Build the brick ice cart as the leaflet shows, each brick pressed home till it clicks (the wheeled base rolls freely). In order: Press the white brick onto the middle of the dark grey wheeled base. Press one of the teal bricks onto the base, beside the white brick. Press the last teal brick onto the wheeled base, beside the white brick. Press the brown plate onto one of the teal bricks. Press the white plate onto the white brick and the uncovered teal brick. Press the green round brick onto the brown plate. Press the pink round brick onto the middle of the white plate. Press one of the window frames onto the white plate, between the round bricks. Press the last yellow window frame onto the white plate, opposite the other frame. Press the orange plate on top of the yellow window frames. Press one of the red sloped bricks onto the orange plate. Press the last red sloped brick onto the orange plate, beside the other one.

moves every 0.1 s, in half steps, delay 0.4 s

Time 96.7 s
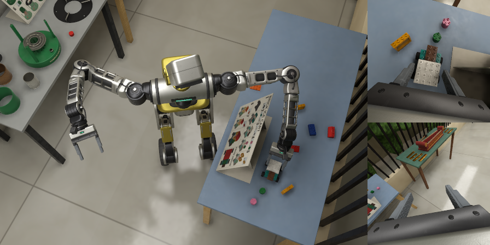C565 R383874382530558424407500464082e360868491 L600956392480587454408500540054e612877483

hold
hold
L500504500
L500510500
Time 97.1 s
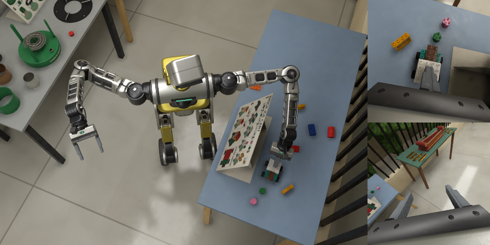C565 R383874382530558424407500464082e360868491 L600956393480587454408500540000e612877483

L499518502
L499526504503500499500
L498530506504500499500
L500536513506500500500
L501548517508502500500
L500554519511502499500
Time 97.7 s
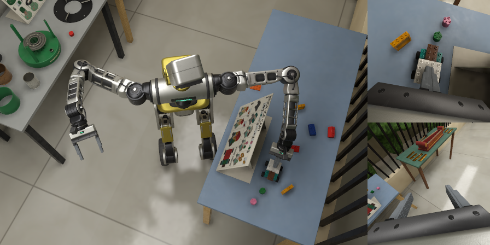C565 R383874382530558424407500464082e360868491 L600958393480587454408500540000e612877481

L500554519513500500500
L498552518
L499546516
L500534513511502499500
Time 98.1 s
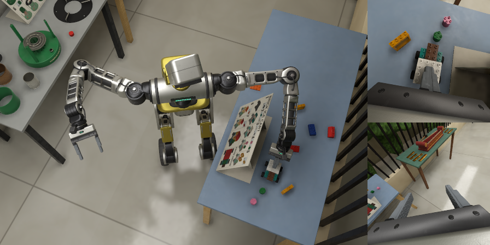C565 R382874382530557424407501464082e360868491 L600959392480586453408501540000e612877481

L500520508508502500500
L501506503504500499500
L500492500502500501500
L501480498
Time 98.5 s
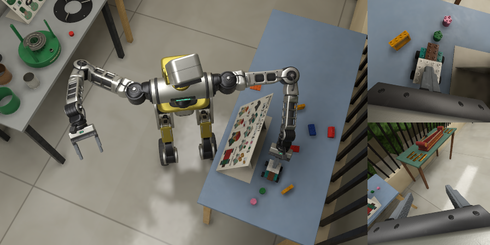C565 R382874382530557424407501464082e360868491 L600959392481586453408501540000e612877481

L501476498
L500486500
hold
hold
